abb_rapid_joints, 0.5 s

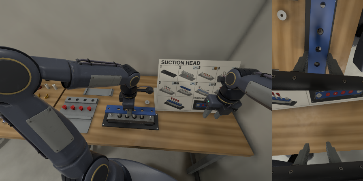R joints -20 19 -10 99 -18 67 1, 438 -183 141, 0 0 -100, 29 -96 0, 40. L joints -1 11 14 117 -26 60 -43, 360 179 105, 0 0 -100, -96 -29 0, 44. Torso joints 446. Base. Camera 46 28 632, 63 24 -74, 36 -93 0
T_ROB_R: MoveAbsJ [-20.4,18.8,-9.9,98.9,-17.9,67.1,1.4], vmax, fine, tool0;
T_ROB_R: g_MoveTo 39.8;
T_ROB_L: MoveAbsJ [-1.4,10.7,14.4,117.4,-25.7,60.4,-43.2], vmax, fine, tool0;
T_ROB_L: g_MoveTo 43.6;
Set_torso [445.5];
Set_base [0.0,0.0,0.0];

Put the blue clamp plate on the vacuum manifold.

T_ROB_L: MoveAbsJ [-1.2,12.1,13.9,118.5,-26.8,58.1,-42.5], vmax, fine, tool0;
T_ROB_L: g_MoveTo 20.0;
